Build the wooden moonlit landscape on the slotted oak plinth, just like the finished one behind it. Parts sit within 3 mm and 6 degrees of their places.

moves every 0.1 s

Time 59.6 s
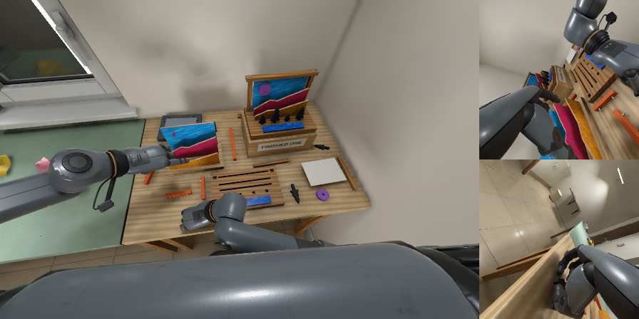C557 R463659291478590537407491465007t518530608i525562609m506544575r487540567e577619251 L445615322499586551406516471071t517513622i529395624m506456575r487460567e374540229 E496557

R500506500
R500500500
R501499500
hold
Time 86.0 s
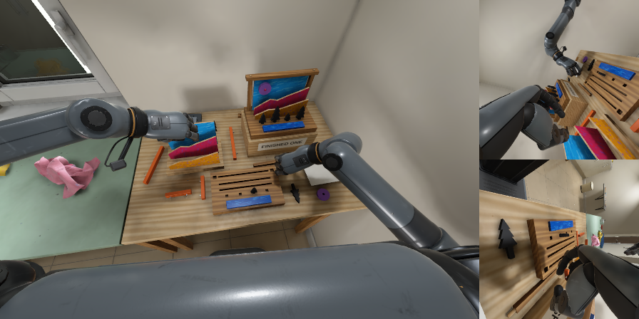C557 R542636335488576563412522457008t517529608i525564609m506544575r487540566e611598241 L464597333509586550402516490010t517472624i525435625m506456574r487459566e375540249 E496557

hold
L500500499
R500500500500501500500
R501499502499502500500
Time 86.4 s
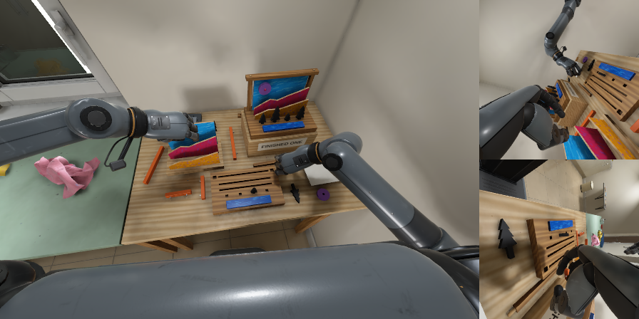C557 R542636335489576564412522458008t517529608i525564609m506544575r487540566e611598241 L464597333509586550402516490010t517472624i525435625m506456574r487459566e375540249 E496557

R503498504499505500500
R505497506499508500500e500498500
R507497507498510500500e501496502
R508495510498512501500e502497503
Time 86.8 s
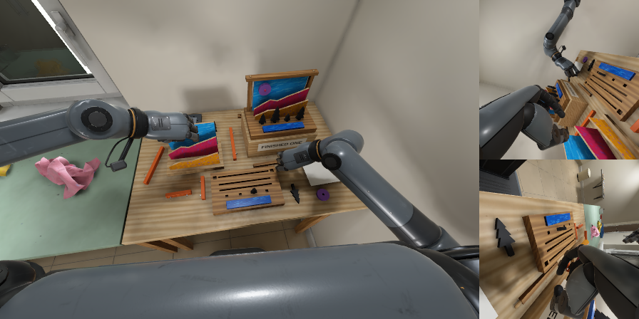C557 R545635338497578562407521469008t517529608i525564609m506544575r487540566e611598242 L464598333509586550402516490010t517472624i525435625m506456574r487459566e375541250 E496557

R508494512498515502500e502498504
R510492513497517502500e503497504
R511490514498519503500e503496505
R511487516498521504500e503497505
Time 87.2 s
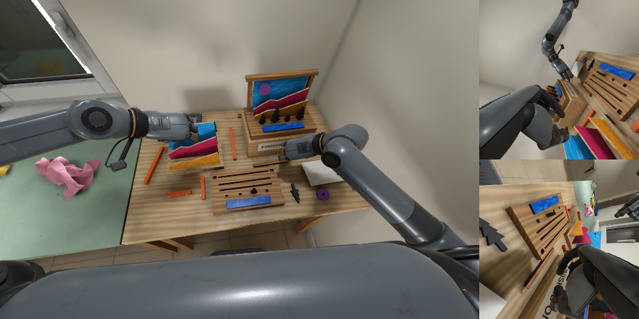C557 R549632343508580559402517491008t517529608i525564609m506544575r487540566e612597243 L464598333509586550402516490010t517472624i525435625m506456574r487459566e375541249 E496557

R510485517499522506500e503497506
R510484519500523508500e504495506
R510482519500524510500e504495506
R509478520501524511500e503495506
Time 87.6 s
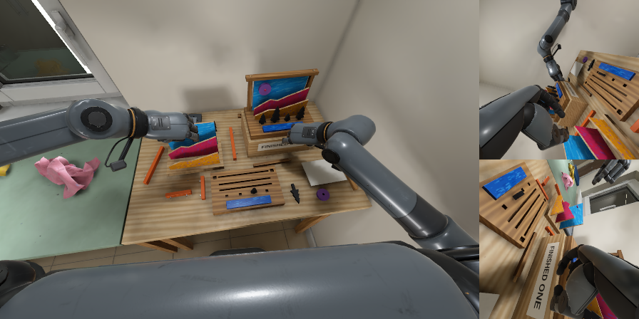C557 R554623352519583553405503530008t517529608i525564609m506544575r487540566e613595246 L464598333509586550402516490010t517472624i525435625m506456574r487459566e375541249 E496557

R507476520502524513500e503495507
R505474520503524515500e504494507
R504471519504523517500e504494506
R503469519505522519500e504494506
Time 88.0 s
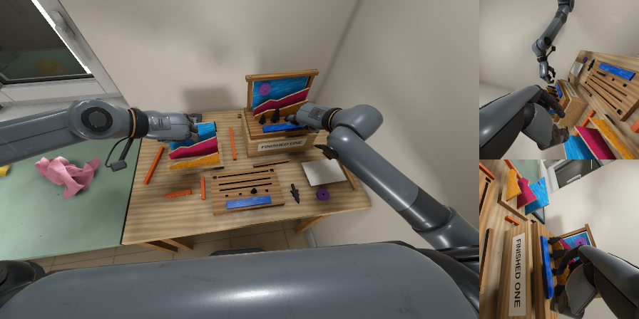C557 R557611361517585550423480560008t517529608i525564609m506544575r487540566e615592250 L464598333509586550402516490010t517472624i525435625m506456574r487459566e375541249 E496557

R501467518506520521500e504494506
R499465517507518522500e503494507
R497464515507516523500e503494507
R495463514507513523500e504493507
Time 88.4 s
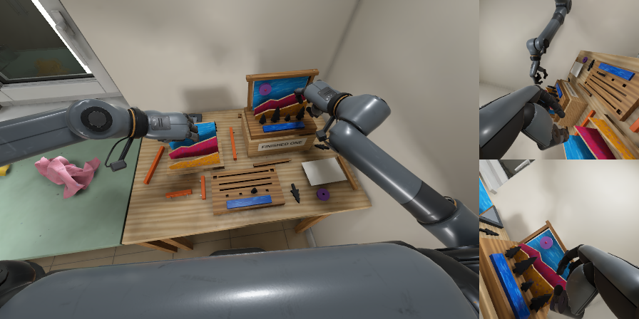C557 R555595369502583556453452574008t517529608i525564609m506544575r487540566e618589253 L464598333509586550402516490010t517472624i525435625m506456574r487459566e376541250 E496557

R496463513507511524500e503493507 L502500501500500501500
R497465512507509524500e503493506
R507517499497496491500e499502498 L505500502500500500500
hold
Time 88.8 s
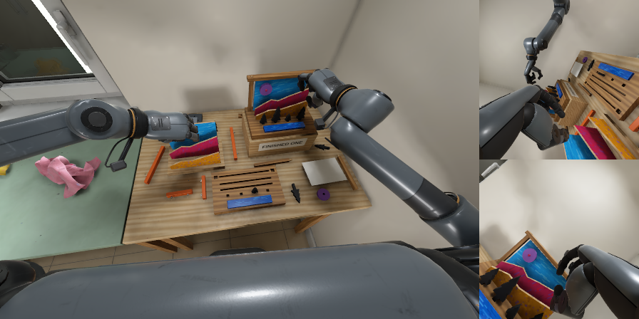C557 R554588371494580559465443574008t517529608i525564609m506544575r487540566e619588255 L465598333509586550402516490010t517472624i525435625m506456574r487459566e377541250 E496557

R508520497496495490500e499503497
L505501503
R505509500499498496500e499502499
R504502501500500500500
hold
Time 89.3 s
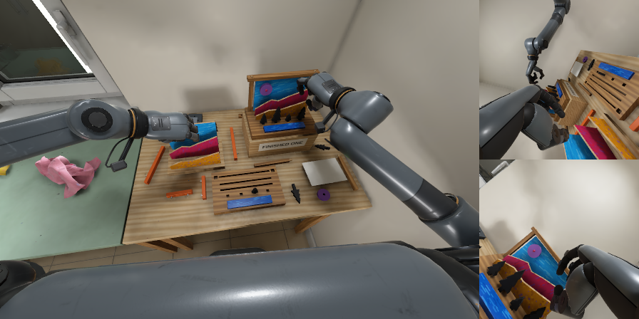C557 R555591370497582558460446574008t517529608i525564609m506544575r487540566e619588254 L464598333509586550402516490010t517472624i525435625m506456574r487459566e376541250 E496557

hold
Re498504500
Re495508499
Re494509499
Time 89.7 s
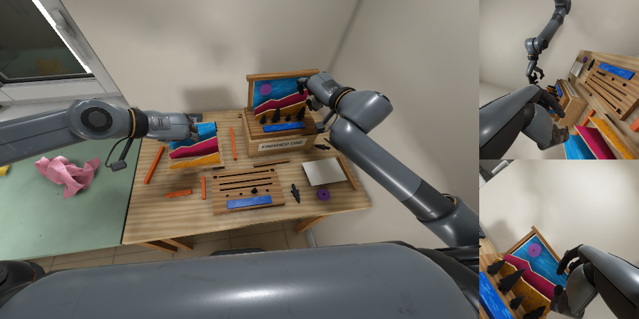C557 R554591370497582558460446574008t517529608i525564609m506544575r487540566e618589254 L464598333509586550402516490010t517472624i525435625m506456574r487459566e376541250 E496557

hold
hold
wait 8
R503501500e472536497
hold
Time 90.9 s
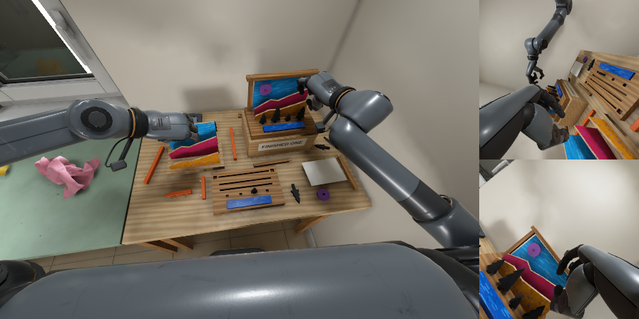C557 R554591370497582558460446574008t517529608i525564609m506544575r487540566e612595254 L464598333509586550402516490010t517472624i525435625m506456574r487459566e375541249 E496557

hold
hold
hold
R498492499500504501500t500501499i500498499
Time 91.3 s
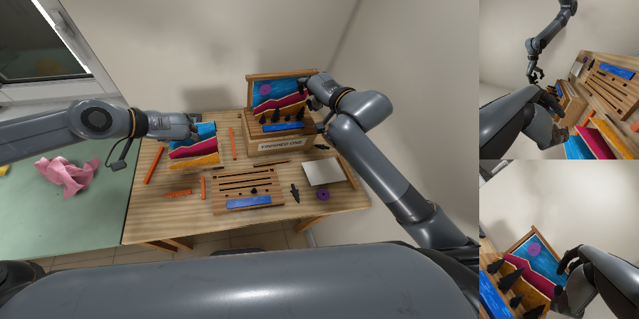C557 R554592370497582557460446574008t517529608i525564609m506544575r487540566e610598253 L464598333509586550402516490010t517472624i525435625m506456574r487459566e375541249 E496557

R497484499500507501500t501503499i500496498m500500498r500500499
R496481498499511501500t500501500i500499500m500500501r500500501
R497482498499514502500t500503499i500498499m500500499r500500499
R500484498499517502500t500499501i500502501m500500501r500500501
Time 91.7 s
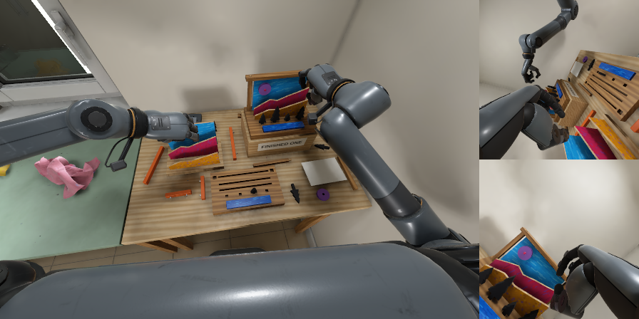C557 R553584369504582557474446580005t517531607i525561608m506544574r487540566e605602259 L464598333509586550402516490010t517472624i525435625m506456574r487459566e375541249 E496557

R503487498499518502500
R505491498498518502500t500499501
R507495499497518502500
R508499500497518501500
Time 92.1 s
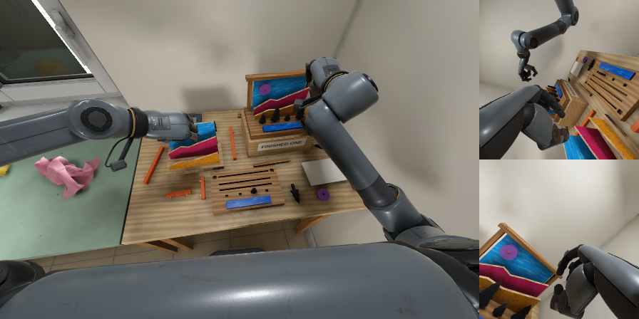C557 R556580368516584552499448585007t517530608i525563609m506544575r487540567e598604267 L464598333509586550402516490010t517472624i525435625m506456574r487459566e375541249 E496557

R510501500497518500500
R512504500496518501500
R514507500496518501500
R517511500495517501500
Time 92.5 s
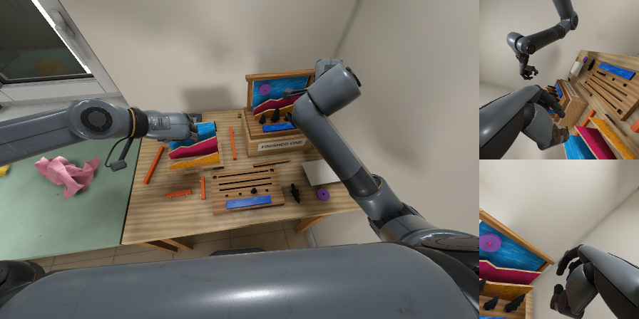C557 R561582368527587542523452585007t517530608i525563609m506544575r487540567e592605273 L464598333509586550402516490010t517472624i525435625m506456574r487459566e375541249 E496557

R520515500493517501500
R524521500492517502500e496500505
R528527501492516502500
R530533501491512503500
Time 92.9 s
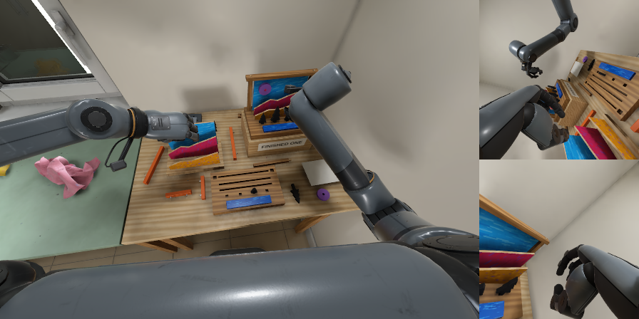C557 R572591367533591524546462580007t517530608i525563609m506544575r487540567e590606275 L464598333509586550402516490010t517472624i525435625m506456574r487459566e375541249 E496557

R531538501490509505500
R531541501491506506500
R529543500493502507500
R526544500494499508500e508504479
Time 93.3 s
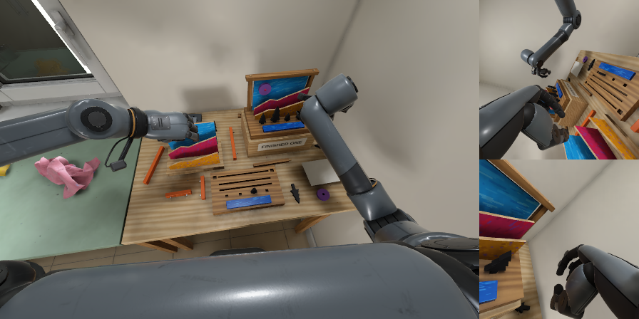C557 R583606367528596510555476580007t517530608i525563609m506544575r487540567e591608269 L464598333509586550402516490010t517472624i525435625m506456574r487459566e375541249 E496557

R525545500495497508500
R523547501496496508500
R520548501496495509500
R517548500497494509500
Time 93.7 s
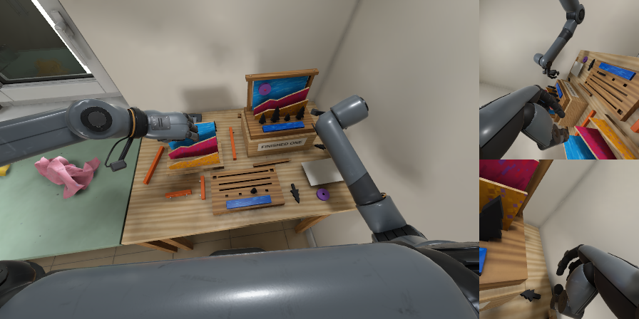C557 R594630368513599502553492584007t517530608i525563609m506544575r487540567e593610261 L464597333509586550402516490010t517472624i525435625m506456574r487459566e375541249 E496557

R514548500499494508500
R510544500500495507500
R507537500500496505500e502500493
R504527501500498503500
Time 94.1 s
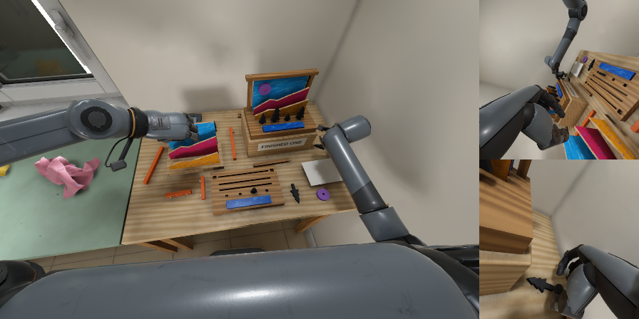C557 R599649368503600500547499588007t517530608i525563609m506544575r487540567e593610256 L464598333509586550402516490010t517472624i525435625m506456574r487459566e375541249 E496557

R502517500500499502500
R500508500
hold
R500500500
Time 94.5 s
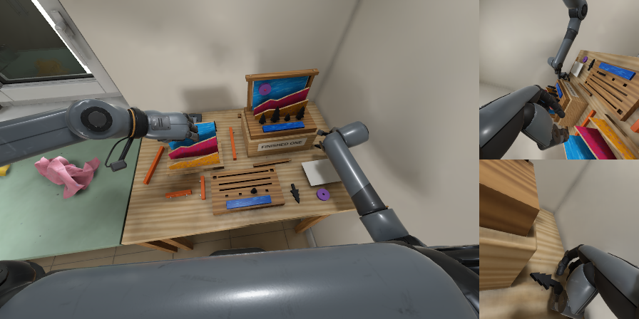C557 R599654368501600500546499589007t517530608i525563609m506544575r487540567e593611256 L464598333509586550402516490010t517472624i525435625m506456574r487459566e375541249 E496557

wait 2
R501502500
R501504500
R501505500500499500500
R501505500
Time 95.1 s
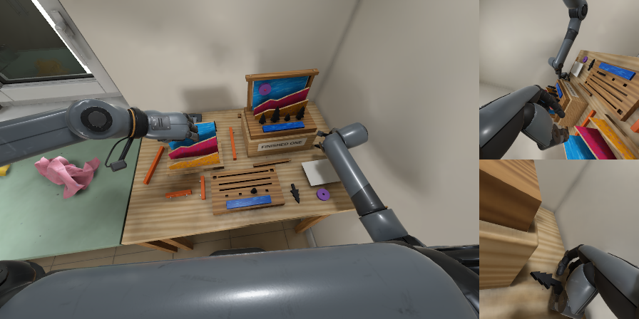C557 R600655368501600500545499589007t517530608i525563609m506544575r487540567e593611256 L464598333509586550402516490010t517472624i525435625m506456574r487459566e375541249 E496557

R500505500
R500504500
R500504500
R500505500
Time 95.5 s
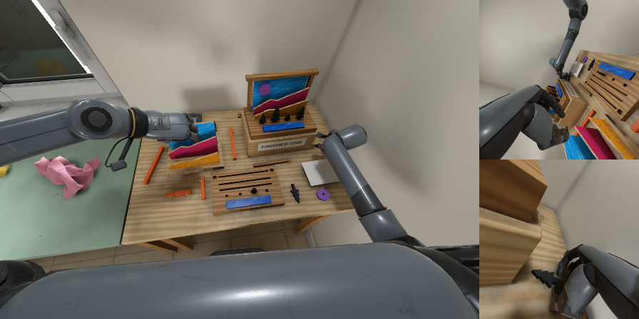C557 R600657368501600500545499589007t517530608i525563609m506544575r487540567e593611255 L464598333509586550402516490010t517472624i525435625m506456574r487459566e375541249 E496557

R500505500
R500504500
R500505500
R500500500
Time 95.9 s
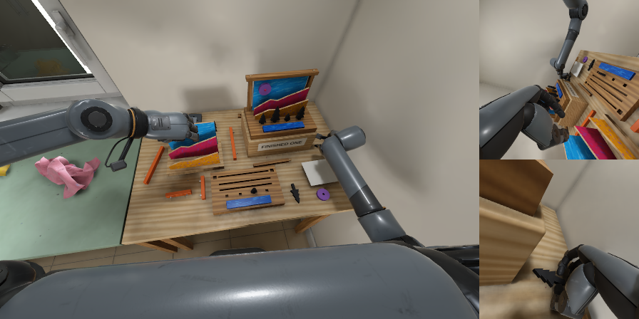C557 R600659369501600501545499589007t517530607i525563609m506544575r487540567e593611256 L464598333509586550402516490010t517472624i525435625m506456574r487459566e375541250 E496557

hold
hold
hold
hold
hold
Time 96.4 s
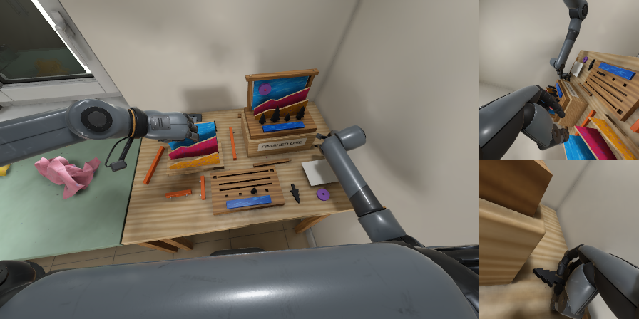C557 R600658368501600500545499589006t517530607i525563609m506544575r487540567e593611256 L464598333509586550402516490010t517472624i525435625m506456574r487459566e375541249 E496557

Rt500503500i500497500
Rt500505500i500495500
hold
Rt500503500i500495500
Rt500502500i500495500
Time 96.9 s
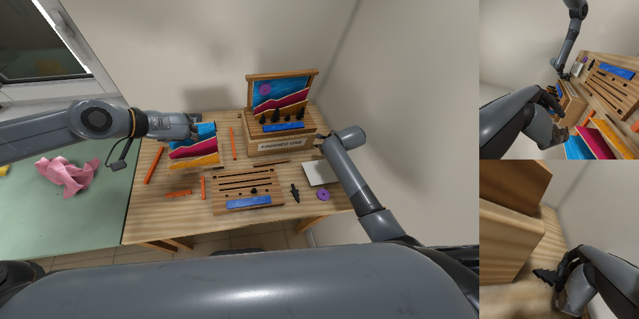C557 R600658368501600500545499589000t517535608i525558609m506544575r487540567e593611256 L464598333509586550402516490010t517472624i525435625m506456574r487459566e375541249 E496557

Rt500499499i500499499
Rt501503498i500496497m500500498r500500498
Rt501507496i499494495m500500497r500500497
R500498500
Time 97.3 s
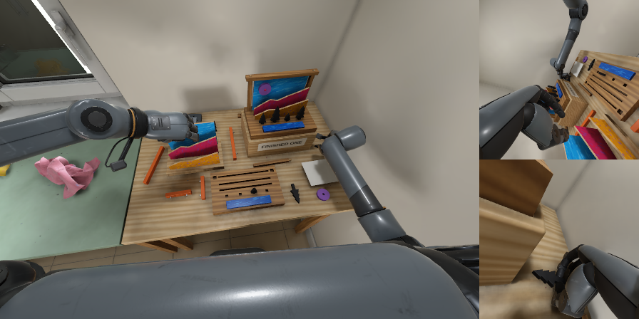C557 R600659368501600500545499589000t517535607i525556608m506544573r487540565e592611256 L464598333509586550402516490010t517472624i525435625m506456574r487459566e375541249 E496557

R499489500t501508497i499492496m500500497r500500497
R499480498501501499500m500500497r500500497
R499476493505504496500m500500497r500500497
R499475487509507494500t502508497m500500497r500500497
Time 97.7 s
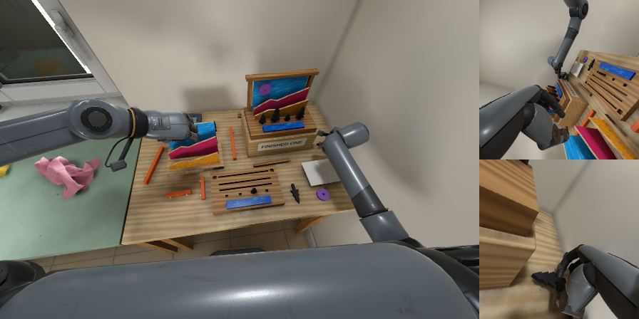C557 R600653368502600502546497589000t516536606i525556608m506544570r487540562e593611253 L464598333509586550402516490010t517472624i525435625m506456574r487459566e375541249 E496557

R496473483512508493500i499492496m500500497r500500497
R494472481514507492500
R492472479515504492500m500500497r500501498
R489473478516501493500e495501462
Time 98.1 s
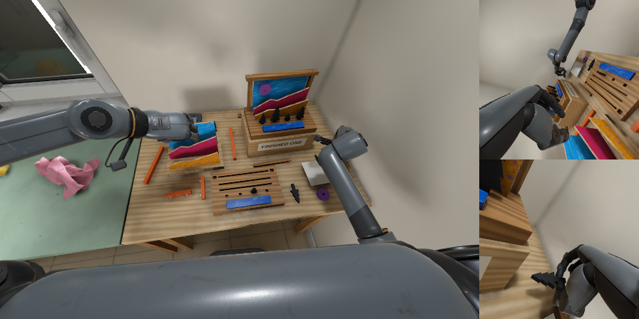C557 R598641361514597520554476581000t516536607i525556609m506544567r487540559e590614240 L464598333509586550402516490010t517472624i525435625m506456574r487459566e375541249 E496557

R487473478517497495500e496497460
R486474479517494496500m500501498r500501499e495495458
R484476479516492496500e495492459
R483478480515490497500e496490460
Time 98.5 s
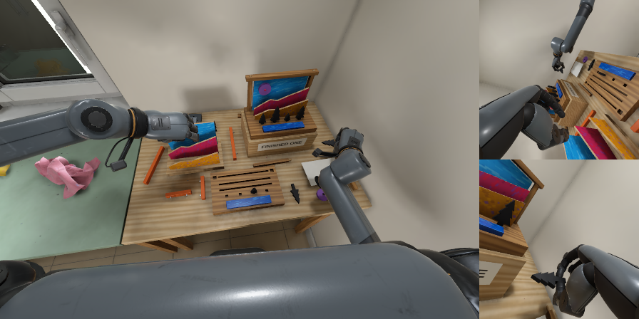C557 R592628351519586547545450574000t516536607i525556609m506545564r487542557e588612222 L464598333509586550402516490010t517472624i525435625m506456574r487459566e375541250 E496557

R483480481513488498500
R482482482512486498500
R482483483511485499500
R481484483510484499500
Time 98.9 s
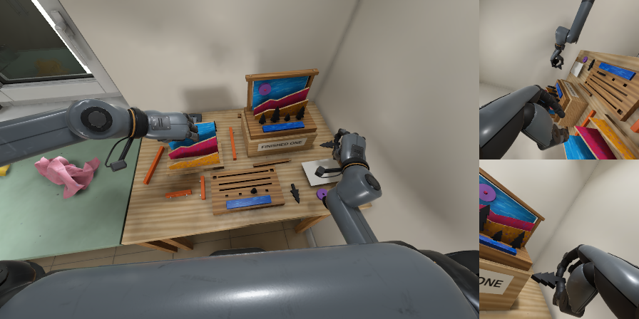C557 R584619344510576565529436571000t516536607i525556609m506545563r487542557e586607207 L464598333509586550402516490010t517472624i525435625m506456574r487459566e375541249 E496557

R481485484509483500500
R481485486508483500500
R482486487507483501500
R482487487507482501500
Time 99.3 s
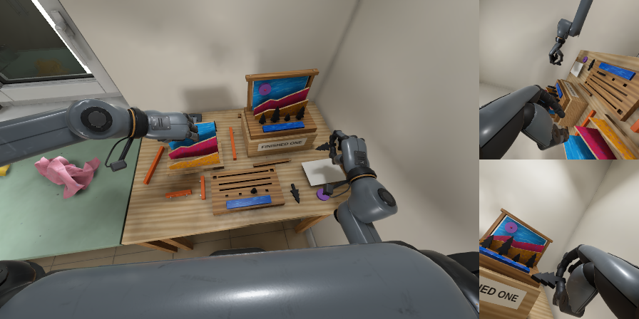C557 R576613338495568573513428568000t516536607i525556609m506545563r487542557e582602198 L464598333509586550402516490010t517472624i525435625m506456574r487459566e375541250 E496557

R482488488506482501500
R482489489505482501500
R482490490504482502500t503507497i499491494r500501499
R482491490504482502500e509495500
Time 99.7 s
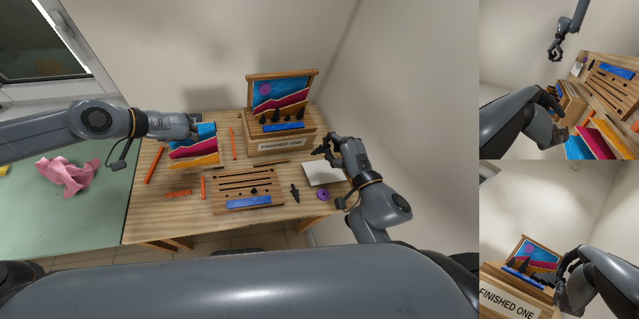C557 R566607332471561574495422563000t516536607i525556609m506545563r486542557e585598195 L464598333509586550402516490010t517472624i525435625m506456574r487459566e375541249 E496557

R481491491504482502500e509498503
R481491491504482503500e514497506
R482491492504482503500e517497508
R480492492503483503500e516498510
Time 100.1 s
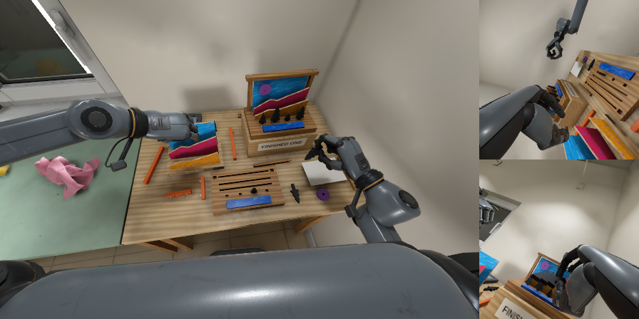C557 R558603328453556568483419556000t517536607i525556609m506545563r486543556e590597197 L464598333509586550402516490010t517472624i525435625m506456574r487459566e375541249 E496557

R474491491502483504500e513499510
R467489489502485505500e508501508 L500499499500500499500
R460488487501490507500 L500496498501502497500
R455488486500494508500 L501493496502503494500t500502500i500498500
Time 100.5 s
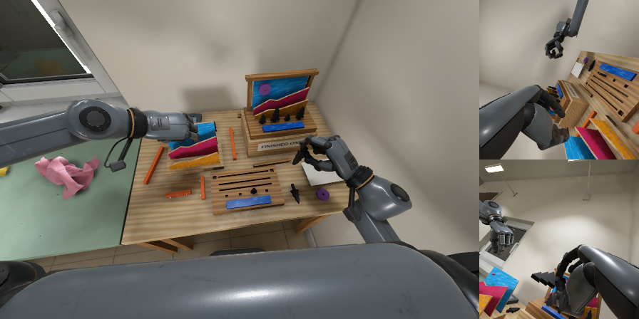C557 R542598322433550556477415548000t517536607i525556609m506545563r486543556e593597200 L464597332511586550402518491010t517472624i525435625m506456574r487459566e374541248 E496557

R451489488498497508500 L502492493504504490500
R450491491497500508500 L504493491505505488500
R450494494496502508500 L506494489505506486500
R450497499494504508500 L507495488506506484500
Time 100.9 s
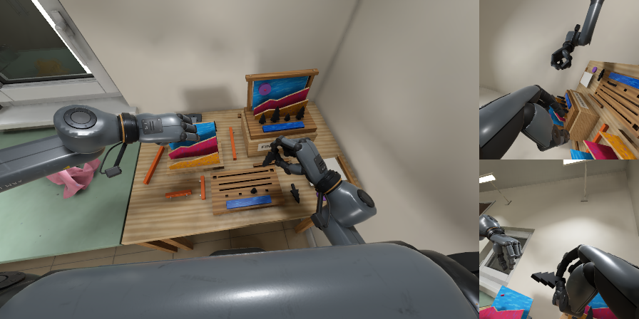C557 R520594318427543553487415551000t517536607i525556609m506545563r486543556e586601199 L466593329529579554406535500013t516474624i525433625m506456574r487459566e373546241 E496557

R450501506491508507500 L508496488506506484500
R454505512490510505500 L508497488506506484500
R465509518490510502500 L509499488506506484500
R477511522492510500500 L510500488506506484500
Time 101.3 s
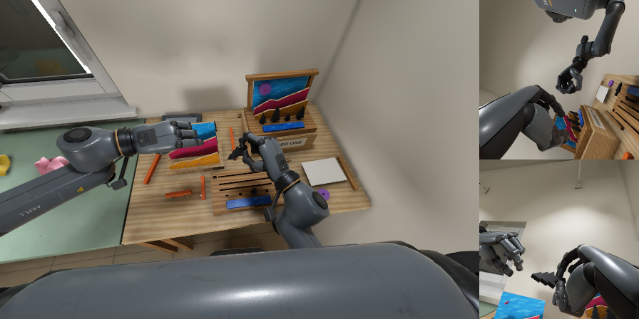C557 R501596323431545556501422563000t517536607i525556609m506545563r486543556e576609205 L471592324552564557418555512013t516474624i525433625m506456574r487459566e375565232 E496557

R488510520494508499500 L513500489506506484500
R495507514496505499500e496508515 L514500490505506484500
R499504507499503499500e500504508 L515502492505507484500
Re500501502 L516504494505507485500
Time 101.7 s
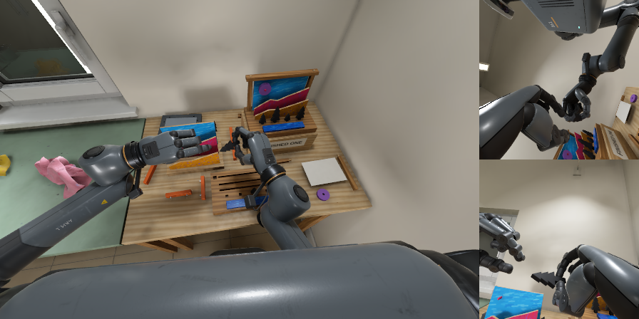C557 R498599329437549560506426567000t517536607i525556609m506545563r486543556e571613211 L477591319570544556435572525013t516474624i525433625m506456575r487459566e382583227 E496557

R501500500500500500500e500500500 L517504497505506487500
L516504500504504489500
L514504503503503492500
L511504504502502495500
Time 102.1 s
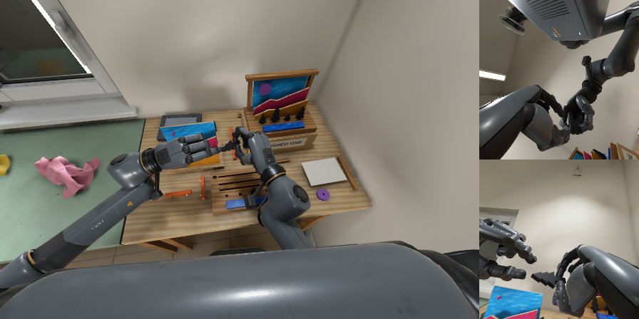C557 R498599329437549560506426567000t517536607i525556609m506545563r486543556e571613211 L484592319580527553450580534013t516474624i525433625m506456574r487459566e390595229 E496557

L506502502
hold
hold
hold
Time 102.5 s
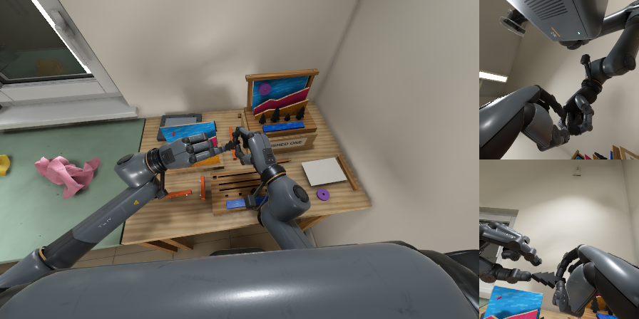C557 R498599329437549560506426567000t517536607i525556609m506545563r486543556e571613211 L486593320581526553452581535013t516474624i525433625m506456574r487459566e391597231 E496557

L503504501501499494500
L505507502501497488500
L505509502501496486500
L506508502502496487500
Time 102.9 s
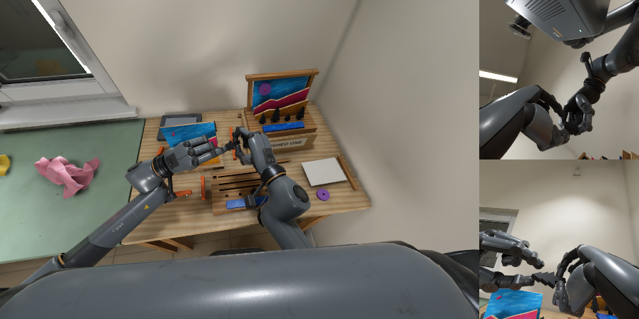C557 R498599329437549560506426567000t517536607i525556609m506545563r486543556e571613211 L487594320582516555461585535013t516474624i525433625m506456574r487459566e398604228 E496557

L508505504501497492500
L510503507
L508501506
L505501504
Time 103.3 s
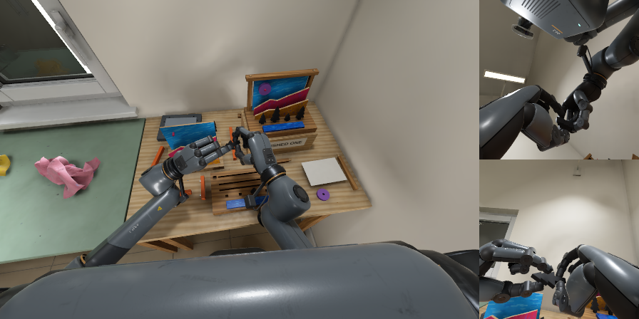C557 R498599329437549560506426567000t517536607i525556609m506545563r486543556e571613211 L490596322581507558468588535013t516474624i525433625m506456574r487459566e404608229 E496557

hold
L501499500
Lt501496500i500503500
L500500500t500494500i499505500
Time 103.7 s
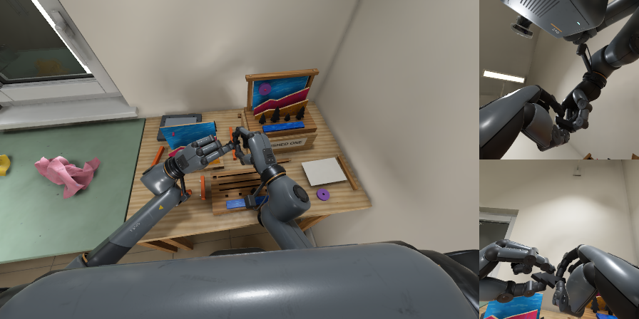C557 R498599329437549560506426567000t517536607i525556609m506545563r486543556e571613211 L491596323581507558468588534013t517474624i525433625m506456574r487459566e404608229 E496557

Lt500494500
Rt503507498 Lt500495500i500505500
Lt500495500i499505500
Lt500495500i499505500
